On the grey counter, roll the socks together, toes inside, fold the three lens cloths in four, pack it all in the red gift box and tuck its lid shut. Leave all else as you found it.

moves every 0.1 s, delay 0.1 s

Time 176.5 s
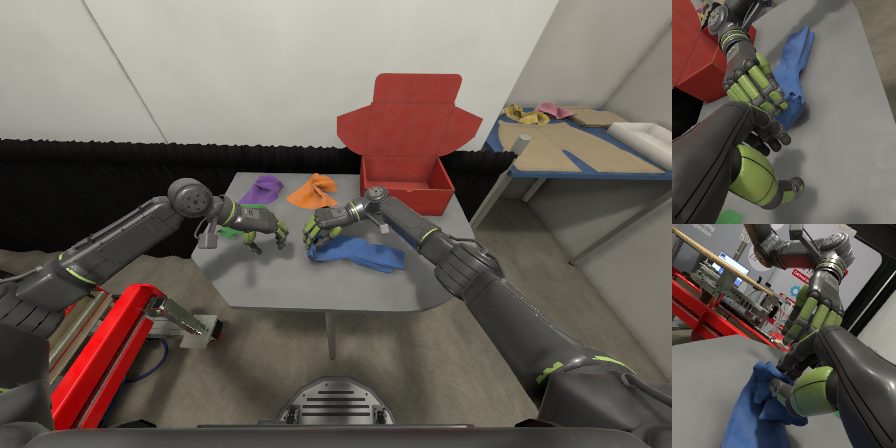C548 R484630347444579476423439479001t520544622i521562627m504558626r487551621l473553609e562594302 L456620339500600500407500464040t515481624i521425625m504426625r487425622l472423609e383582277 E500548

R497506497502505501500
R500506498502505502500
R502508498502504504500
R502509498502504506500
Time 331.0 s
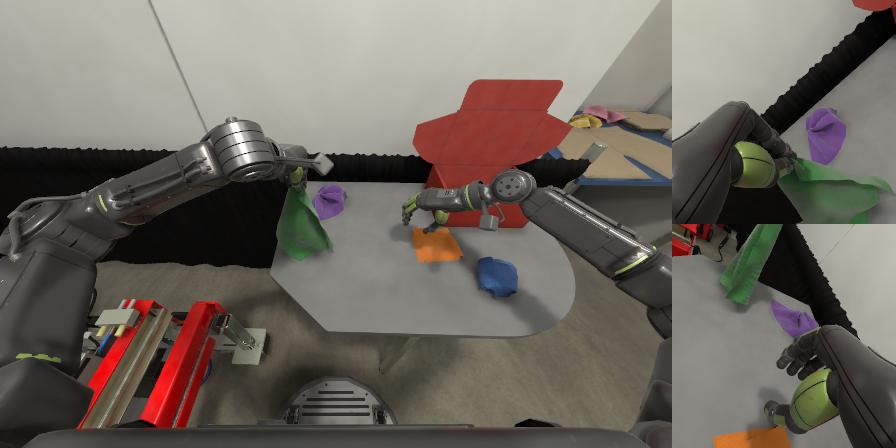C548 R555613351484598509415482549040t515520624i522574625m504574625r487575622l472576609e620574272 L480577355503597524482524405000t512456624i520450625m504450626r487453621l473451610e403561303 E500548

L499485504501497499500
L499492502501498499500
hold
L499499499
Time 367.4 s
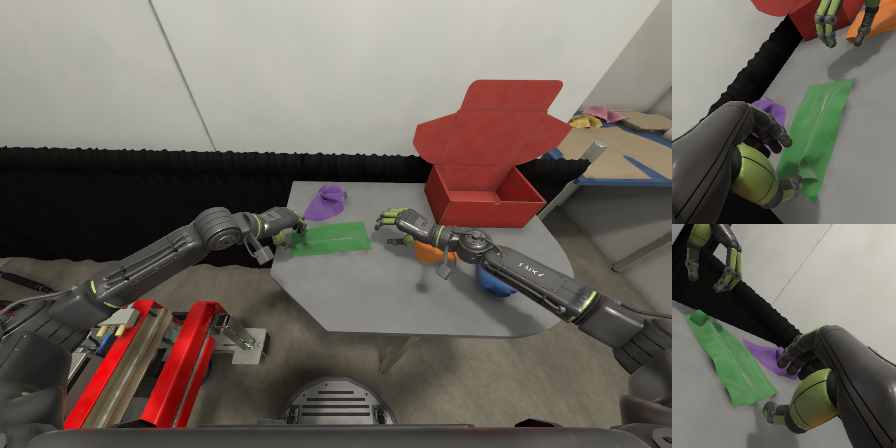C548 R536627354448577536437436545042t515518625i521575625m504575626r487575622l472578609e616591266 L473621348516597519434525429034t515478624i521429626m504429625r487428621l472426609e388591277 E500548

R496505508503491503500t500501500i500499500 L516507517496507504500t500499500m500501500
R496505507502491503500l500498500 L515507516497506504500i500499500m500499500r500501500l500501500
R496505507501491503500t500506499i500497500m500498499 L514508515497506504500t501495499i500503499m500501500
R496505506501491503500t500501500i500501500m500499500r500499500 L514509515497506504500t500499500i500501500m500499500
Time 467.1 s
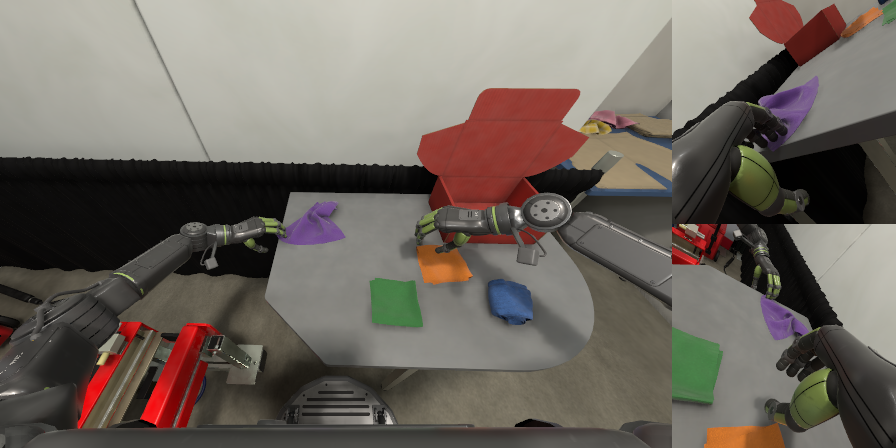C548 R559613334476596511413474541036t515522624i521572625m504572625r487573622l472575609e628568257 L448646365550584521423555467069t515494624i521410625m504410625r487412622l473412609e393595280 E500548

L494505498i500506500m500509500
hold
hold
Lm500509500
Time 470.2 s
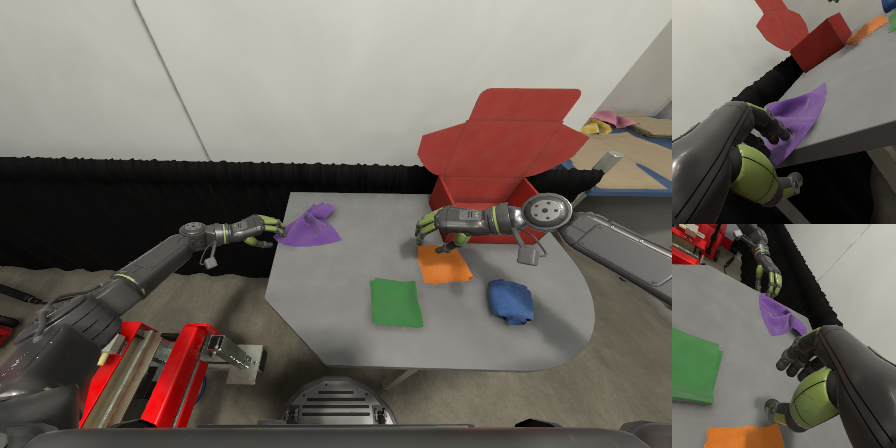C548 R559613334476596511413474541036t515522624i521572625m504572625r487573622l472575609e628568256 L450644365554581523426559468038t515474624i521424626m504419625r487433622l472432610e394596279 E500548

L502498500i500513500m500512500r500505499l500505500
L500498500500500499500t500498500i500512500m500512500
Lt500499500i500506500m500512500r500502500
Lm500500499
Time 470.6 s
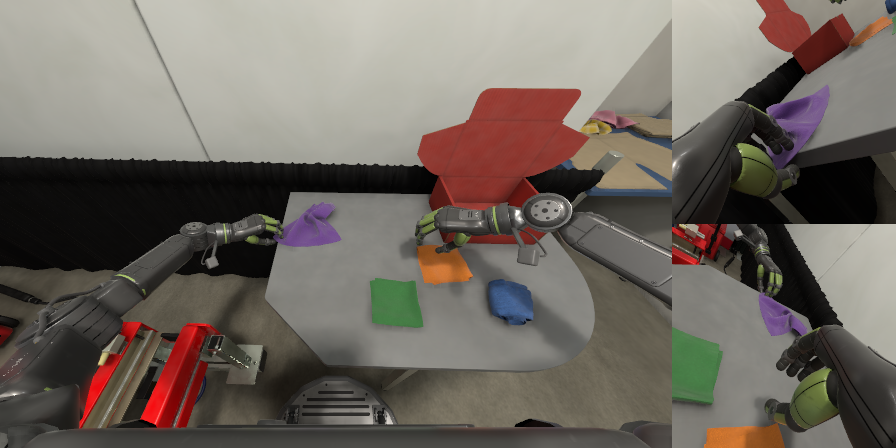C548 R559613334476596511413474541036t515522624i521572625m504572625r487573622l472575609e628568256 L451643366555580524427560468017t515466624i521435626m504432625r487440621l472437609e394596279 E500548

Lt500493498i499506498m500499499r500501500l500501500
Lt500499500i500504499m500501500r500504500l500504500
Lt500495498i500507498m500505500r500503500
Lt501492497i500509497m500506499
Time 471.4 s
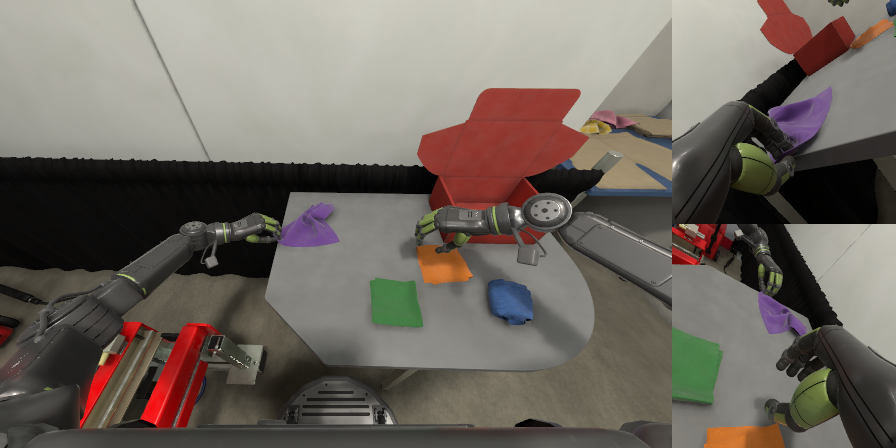C548 R559613334476596511413474541036t515522624i521572625m504572625r487573622l472575609e628568257 L451642366555580524427560468000t516456621i521442625m504440624r487444622l472442609e394596280 E500548

Lr500501500
L500501499i500507498m500503500l500501500
L500500499t500495498
L500498499r500501500
L500497499m500503499l500501500
L501497500i499506498
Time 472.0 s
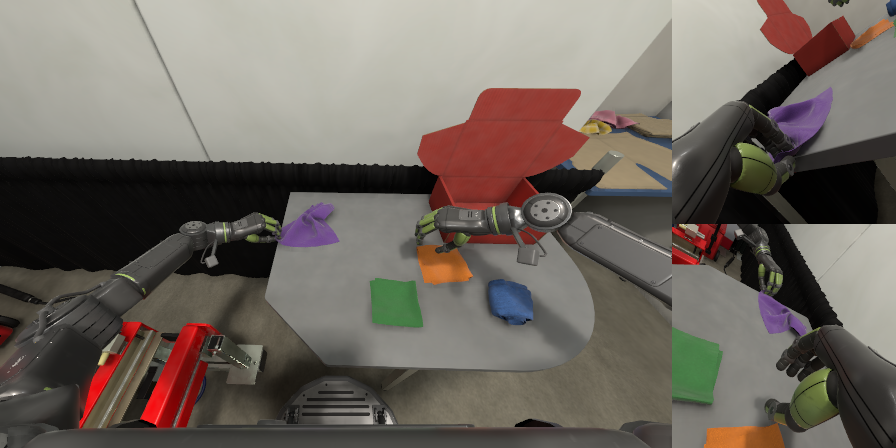C548 R559613334476596511413474541036t515522624i521572625m504572625r487573622l472575609e628568257 L451642366555580524427560468000t516456621i521444624m504440625r487445622l472443609e394596279 E500548

L501497500t500494498r500501500
L501497499
L500497499
Li500507498m500502499l500501500
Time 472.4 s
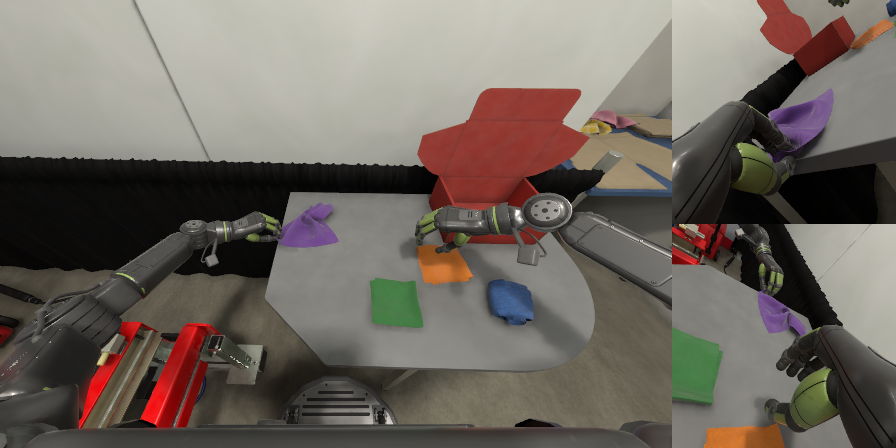C548 R559613334476596511413474541036t515522624i521572625m504572625r487573622l472575609e628568256 L451641366555580524427560468000t516456621i520444625m504442624r487446622l472444609e393596279 E500548

Lt501494498
hold
Lt501493498r500501500
Lm501502500
hold
Li500508497l500501500
Lt500492497m500503499r500501500
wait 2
R499498501499501502500 L502493500499499504500
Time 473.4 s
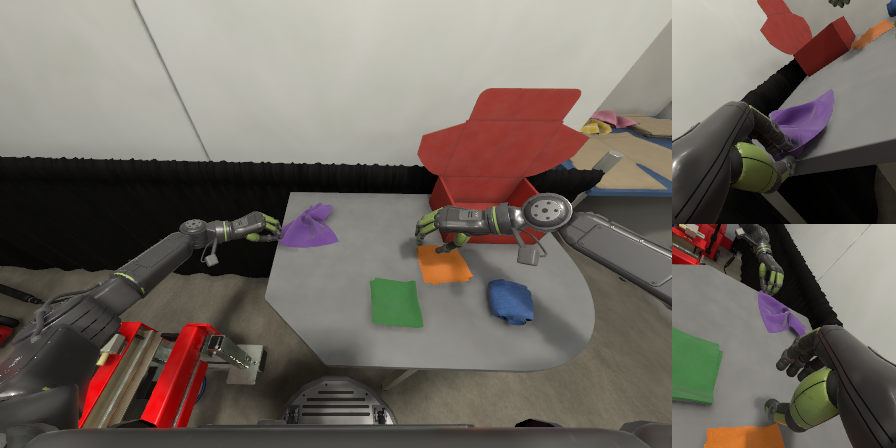C548 R559613334476596511413474541036t515522624i521572625m504572625r487573622l472575609e628568256 L451641366555580524427560468000t516456622i521444625m504443624r487448622l472446609e393596279 E500548

R498498502497502503500t500499500i500501500r500501500l500501500 L503487500497498508500
R498498504495503505500 L505481500495497512500
R498498505494504506500m500501500 L506478500494495514500
R497498506493505507500 L507475501494493514500
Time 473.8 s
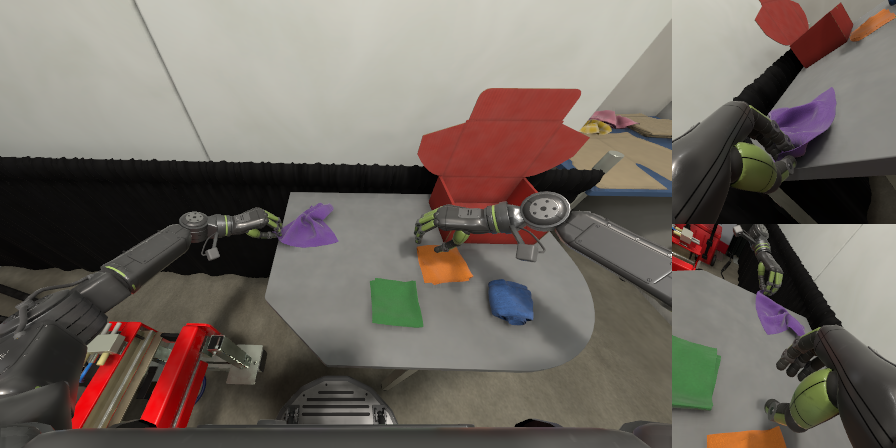C548 R558612335472596508415472544036t515521624i521573625m504572625r487573622l472575609e628569258 L452637366545587521422550463000t516456622i522444625m504443624r487448622l472446609e390590280 E500548

R496498506493505507500 L507475500494492512500
R496498507493505507500 L507475500494491509500
R495499507493505507500t500499500i500501500 L507475500494491506500
R494500508493505507500 L508475499494489505500
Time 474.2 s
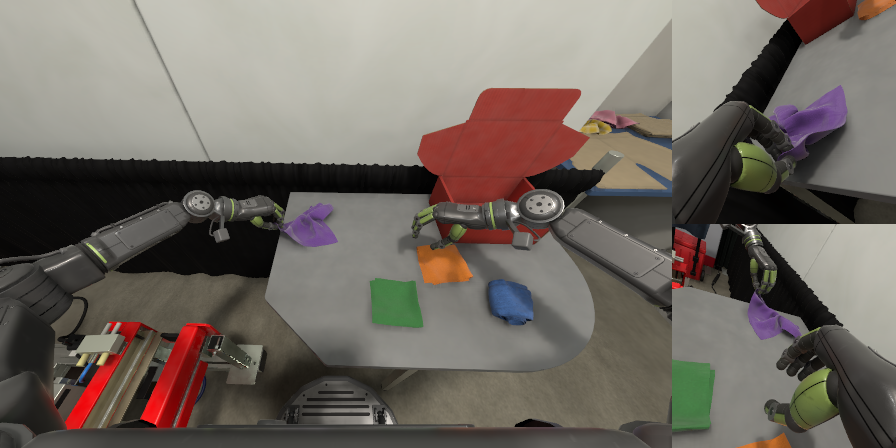C548 R556612338462593500422468553037t515521624i521573625m504573625r487574622l472575609e626572260 L455627366526595517419532451000t516456622i522444625m504443624r487448622l472446609e385576284 E500548

R494500508493505507500 L509475499494487505500e499469509
R494500509493505507500 L509474499494486504500e501470509
R494500509493505508500m500501500r500501500l500501500 L510474499494485504500e504474510
R493500509493505508500 L510475499494484504500
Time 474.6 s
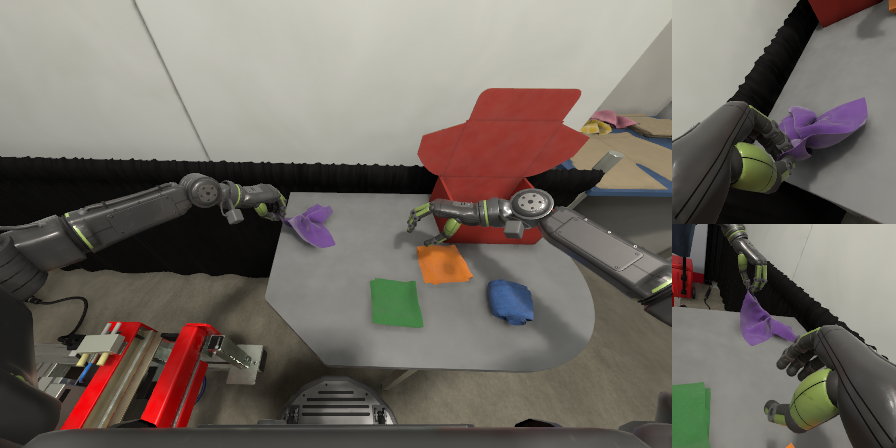C548 R554612342452588493430466563038t515520624i521574625m504573625r487574622l472575609e624575264 L458617366516598513427521434000t516456622i522444625m504443624r487448622l472446609e384563287 E500548

R493500509493505507500 L510475499495483504500
R493500510493505507500 L510475499496483504500
R492500509493505507500t500499500 L510476499497483503500
R492501508493505507500 L510477499497483503500
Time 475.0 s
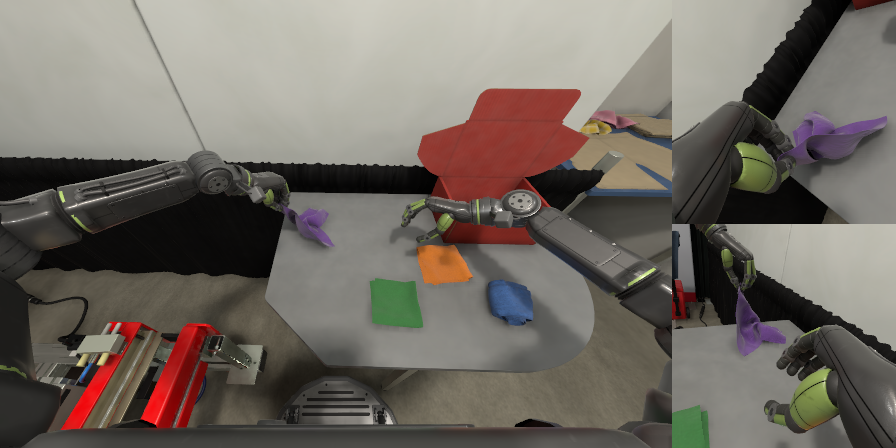C548 R550613347441580488440466572039t515520624i521574625m504574625r487575622l472576609e621579268 L462606366506599508447511416000t516456622i522444625m504443624r487448622l472446609e388554292 E500548

R492501508493505507500 L509477499498483503500
R493500508494505507500 L509478499499484502500
R493500507494504507500i500501500l500501500 L508479498499484502500e515484512
R493501507494504507500 L508479498499484501500
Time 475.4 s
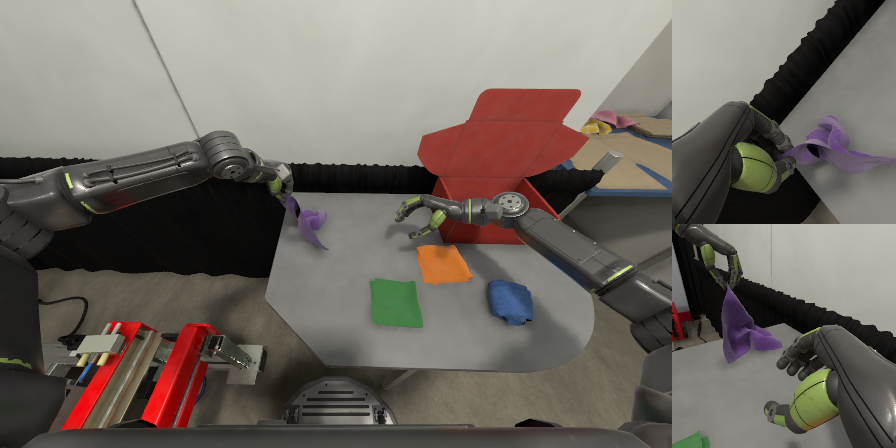C548 R547613351432571485449468580040t514520624i521574625m504574625r487575622l472576609e618582270 L466597365501600507469507405000t516456622i522444625m504443624r487448622l472446609e394549297 E500548

R492501507494504506500 L508480498500484501500
R493500507494505506500 L509480498500484500500
R492500506494505506500m500501500r500501500 L509480498501485500500
R492501506493504506500 L508480498501484500500
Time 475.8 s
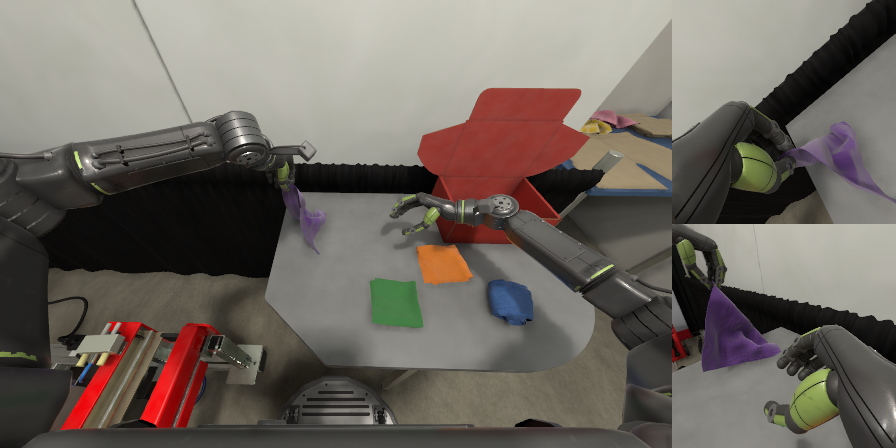C548 R543613354424563483457471586040t514519624i521575625m504574625r487575622l472577609e616585272 L470588365499600507493507400000t516456622i522444625m504443624r487448622l472446609e400543301 E500548

R492502506494504506500 L508481498501484500500
R492502506494504506500 L508482498501484500500
R492501506494505506500t501499500 L508483498501484500500
R491501505494504506500e494503505 L507483498502484500500
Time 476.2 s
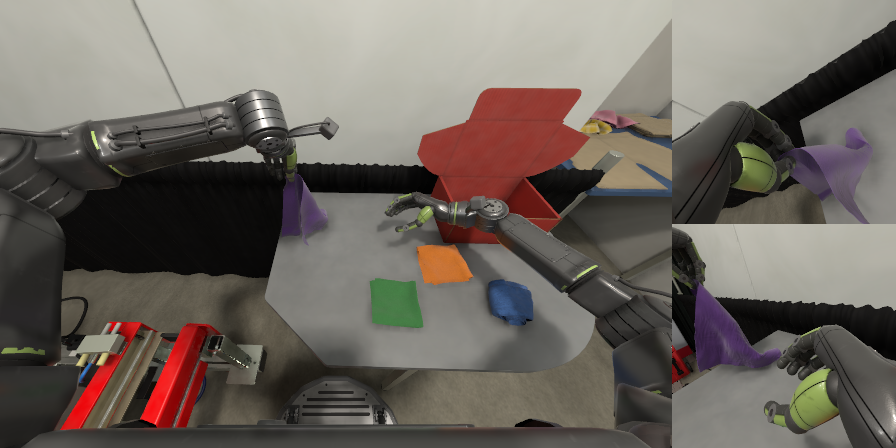C548 R541614357418555482464475590041t514519624i521575625m504575625r487575622l472577609e613587274 L473581364497600508514508401000t516456622i522444625m504443624r487448622l472446609e406540305 E500548

R492501505495504506500 L507484497502483500500
R492501506495504506500 L507486498501483500500
R491502505494504506500i500501500l501501500 L507488498501484500500
R491501505495504505500 L507488498501484500500e525489506
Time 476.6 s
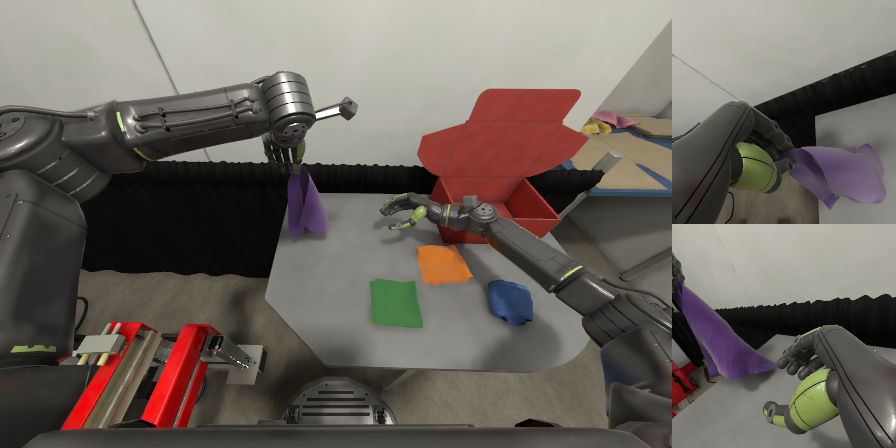C548 R536615360412544483473481594041t515519624i521575625m504575625r487575622l472577609e610590276 L477575364495599509541510409000t516456622i522444625m504443624r487448622l472446609e418535309 E500548

R491500505495504505500 L507489498500484501500e525484503
R491500505495504505500 L506489498500484501500e527481502
R491501504495503505500t500499500m500501500r500501500 L506489499501484501500e526481500
R490501504495503505500e490509503 L506489499501484501500e526482499
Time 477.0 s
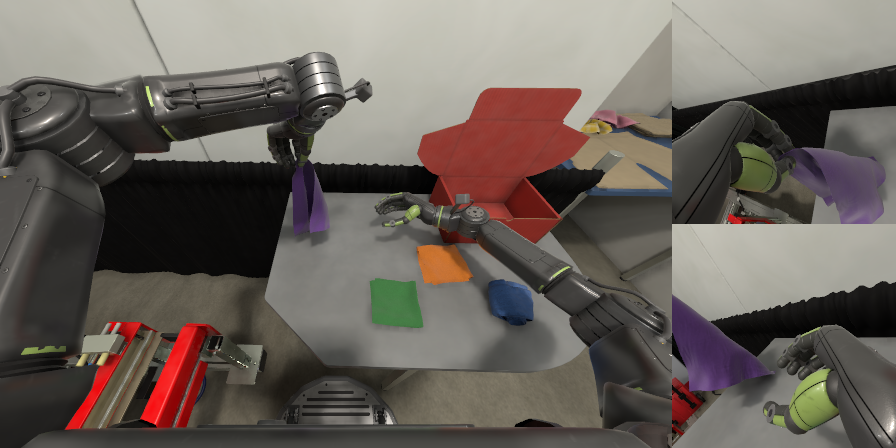C548 R533615362408537485479486597042t515519624i521576625m504575625r487575622l473578609e608592277 L479571363493599508559511420000t516456622i522444625m504443624r487448622l472446609e426529309 E500548

R490501504495503505500e490511502 L506491498500485501500e527484498
R490501504496503504500e490510502 L506491498501484500500e527485498
R490501504496504504500l500501500e491509502 L505491499501484500500e528487497
R490500504495504505500 L506492499500484501500e529489496
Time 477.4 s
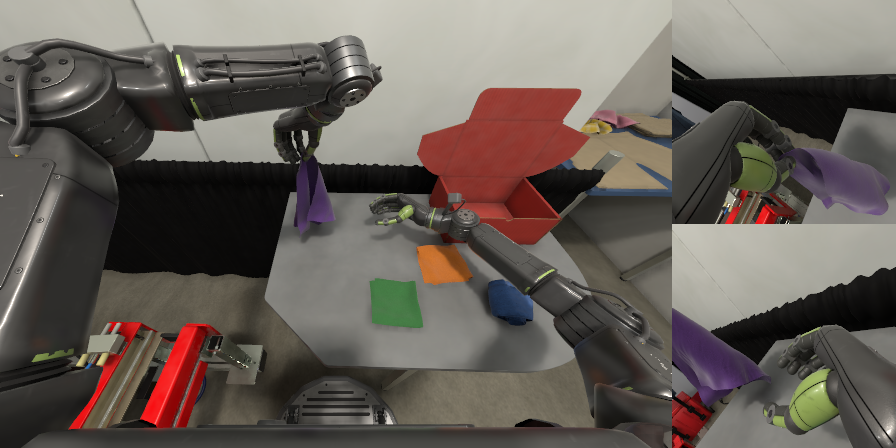C548 R529616365405528487484492598043t515518624i521576625m504576625r487576622l473578609e604597277 L482567363490599507578513439000t516456622i522445625m504443624r487448622l472446609e440520308 E500548

R490501504496503505500 L505493498500484501500e530492496
R490501504496503504500 L505493499501484501500e529495497
R490500503496503504500 L505494499501485500500e526503500
R492499503497502503500 L504496499500488500500e521505500
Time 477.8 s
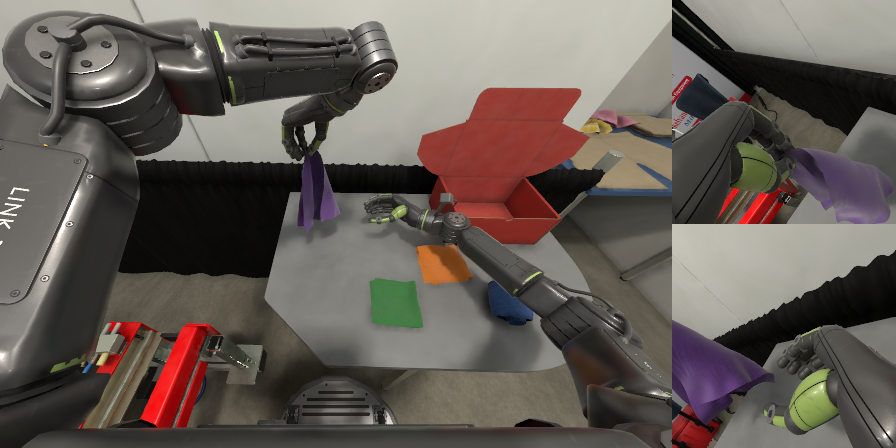C548 R525617367403521490489497599043t515518624i521576625m504576625r487576622l473579609e601598278 L485564363487599505589514456000t516456622i522445625m504443624r487448622l472446609e449518307 E500548

R493500501498501502500 L502498498500491500500e516504499
R496499500
hold
L498499499500500500500
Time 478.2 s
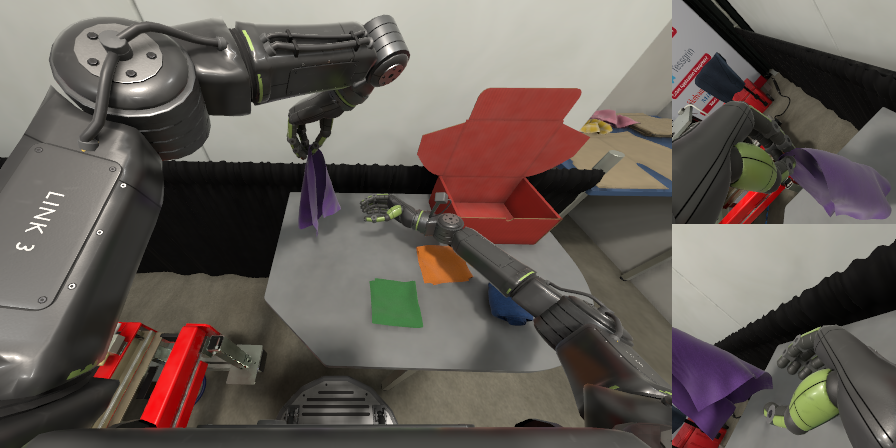C548 R523617368402517491491500600043t515518624i521576625m504576625r487576622l473579609e600599279 L486563363487599504594514469000t516456622i522445625m504443624r487448622l472446609e455519306 E500548

hold
hold
hold
hold
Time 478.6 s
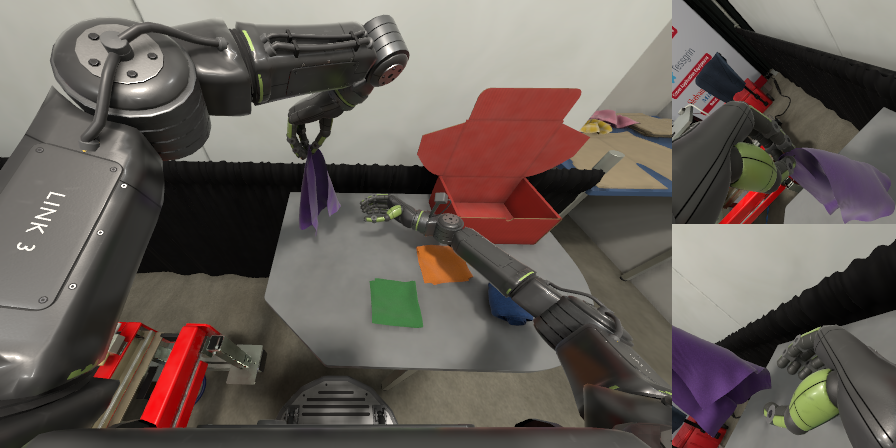C548 R523617368402517491491500600043t515518624i521576625m504576625r487576622l473579609e600599279 L486563363487599504594514469000t516456622i522445625m504443624r487448622l472446609e455519307 E500548

hold
hold
hold
hold
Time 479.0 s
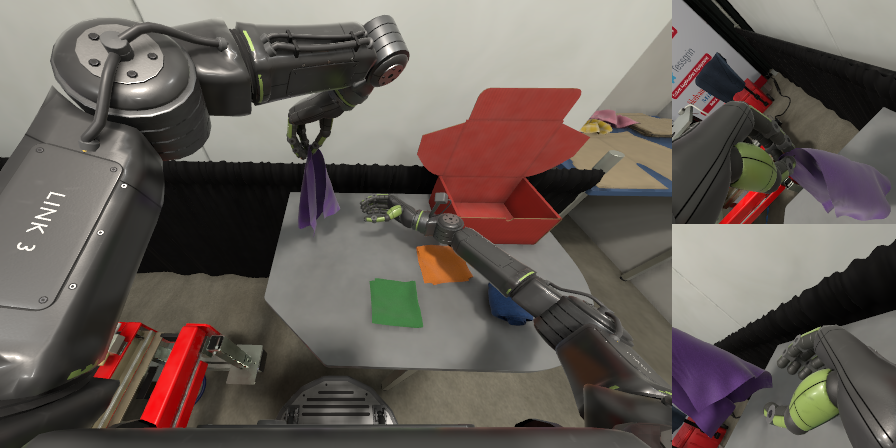C548 R523617368402517491491500600043t515518624i521576625m504576625r487576622l473579609e600599279 L486563363487599504594514469000t516456622i522445625m504443624r487448622l472446609e455519307 E500548

hold
hold
hold
hold
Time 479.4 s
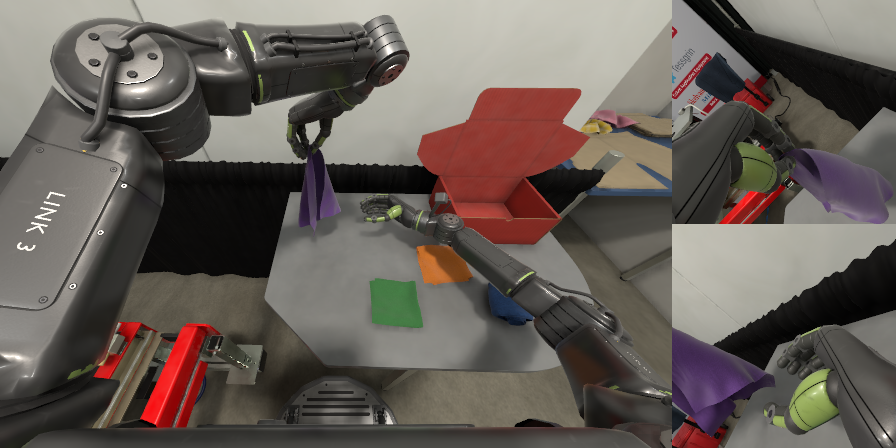C548 R523617368402517491491500600043t515518624i521576625m504576625r487576622l473579609e600599279 L486563363487599504594514469000t516456622i522445625m504443624r487448622l472446609e455519307 E500548

hold
hold
hold
R499498499500501500500l500499500
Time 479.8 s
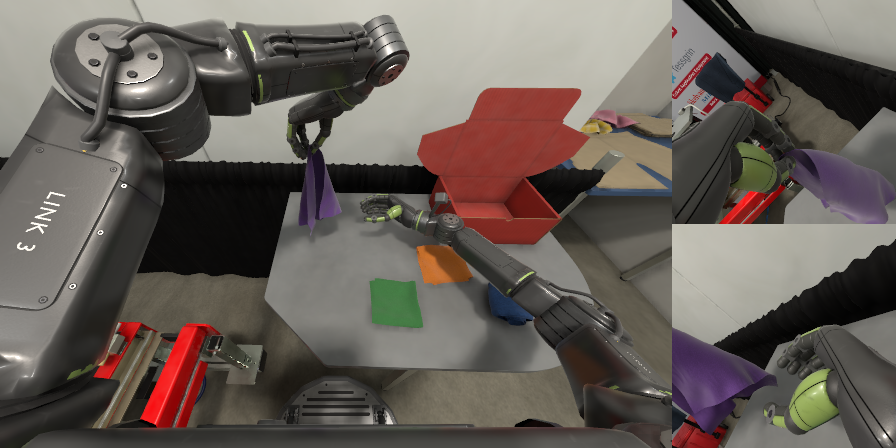C548 R523617368402517491491500600043t515518624i521576625m504576625r487576622l473579609e600599279 L486563363487599504594514469000t516456622i522445625m504443624r487448622l472446609e455519307 E500548

R500497495500504500500 L499499498500499500500
R501496489500507501500t500501500r500499500l500498500 L499499498500498500500
R501494484500510502500t500507499i500497500m500499500 L499499498501496500500e507499498
R501492481500513502500t500502500m500497500r500498500l500498500 L499499498501495500500e509497497
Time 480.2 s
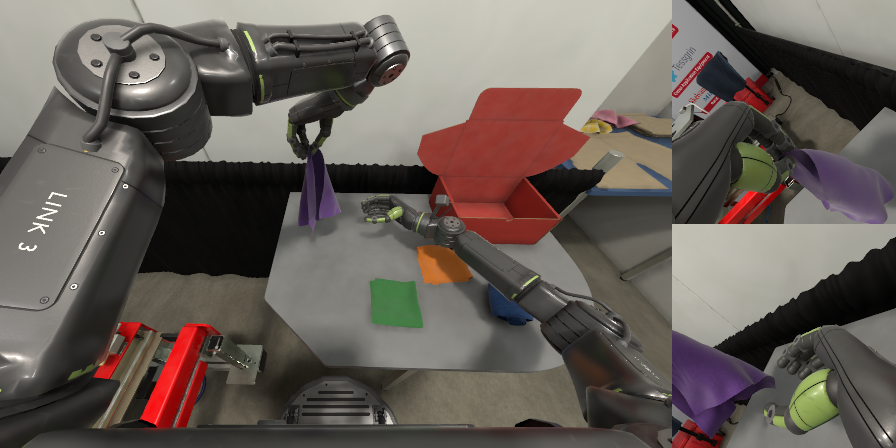C548 R523616366401517497497500600043t515518624i521576625m504576625r487576622l473578609e602600276 L486563363486599504594514470000t516456622i522445625m504443624r487448622l472446609e456519306 E500548

R500492480500514502500t500506499i500497500m500498500r500498500 L499498499500496500500
R499492481500514501500t500500501m500497500r500497500l500498500 L498499499500496500500
R498492483500514501500t500505500i500497500m500499500 L498500499500496500500e508500498
R497491484501514501500t500499500i500499500m500498500l500498500 L498500499500496500500e508498497
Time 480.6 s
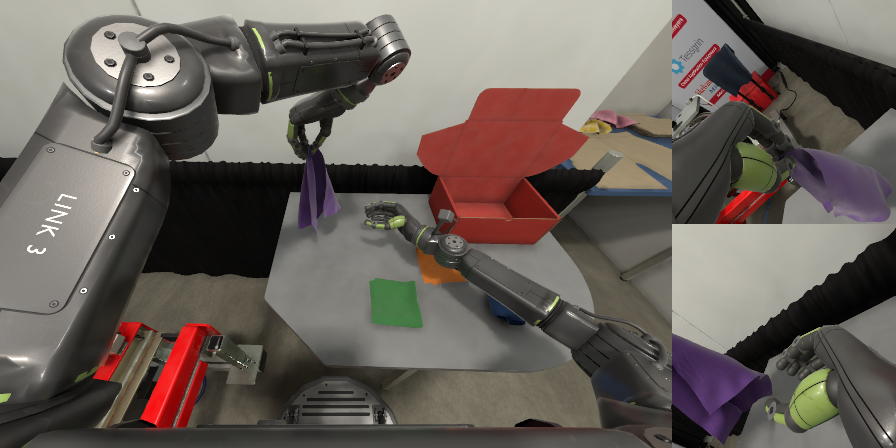C548 R523613359402515517517500599035t515523624i521572625m504574625r487574622l473576609e609599267 L486563363486599503596514477000t516456622i522445625m504443624r487448622l472446609e458519306 E500548

R496491485501514500500t500505499i500497500 L498499499501496500500e507499498
R495491485500515500500t500499500i500501500m500501500r500499500e505492502 L498499499501497500500e506501499
R493491486500515499500t500499500i500500501m500499500l500499500e500497505 L499498499500497500500e507501499
R490491487500514499500i500501500m500501500r500499500l500499500 L499499498500497500500e507501499
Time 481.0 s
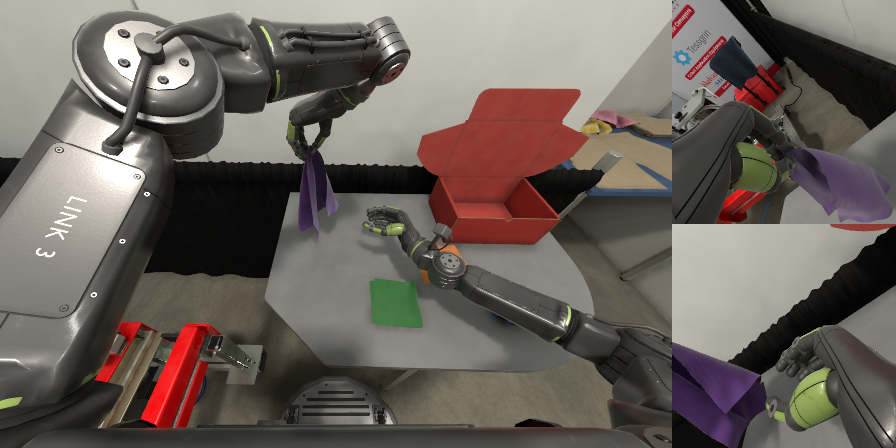C548 R522610353410514540541500591032t515525624i521571625m504573625r487572622l473574609e613595265 L486563363486599503597514483000t516456622i522445625m504443624r487448622l472446609e462518305 E500548

R488492488500514499500t500504500i500497500m500499500r500499500 L498499498500497500500e506501499
R487492488500514498500t500500501i500498500m500498501r500499500l500499500 L498499499500497500500e506502499
R486491489500515497500t500505499i500495499m500499500r500499500l500499500 L499498499500497500500e507502498
R485491490500514497500t500498500i500500499m500498500r500499500l500499500 L499499499500498500500e506502499
